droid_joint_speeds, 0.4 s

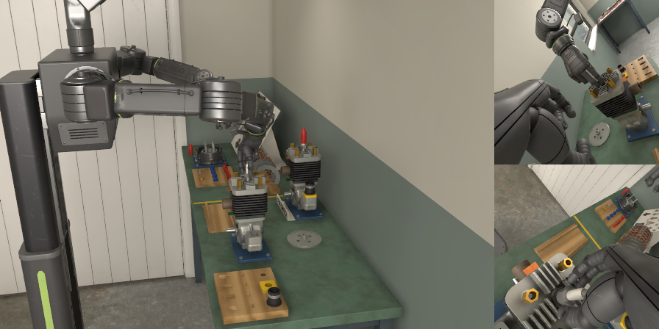R joints 91 21 -108 88 108 -54 -42, 482 3 248, 3 -22 -98, -19 96 -22, 28, tips 13 19 104, 20 60 105, 6 60 105, -8 34 55, -18 33 50. L joints 80 80 -94 114 129 -37 -61, 447 228 314, 12 -29 -95, -35 88 -31, 18, tips 14 -18 90, 14 -60 91, 5 -36 62, -8 -34 55, -18 -32 50. Torso joints 855. Base. Camera 230 -1392 776, 17 93 -34, 98 -18 -2

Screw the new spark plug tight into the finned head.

[-0.10, -0.19, 0.09, -0.33, 0.16, -0.52, -1.13, 0.77, 0.000, 0.010, 0.000, 0.000, -0.018, 0.000, 0.000, -0.017, 0.000, 0.000, 0.000, 0.000, 0.000, 0.000, 0.000, 0.01, 0.00, 0.00, 0.01, -0.01, 0.00, 0.02, 0.77, 0.000, 0.000, 0.000, 0.000, 0.000, 0.000, 0.000, 0.000, 0.000, 0.000, 0.000, 0.000, 0.000, 0.000, 0.000, -0.003, 0.000, 0.000, 0.000]
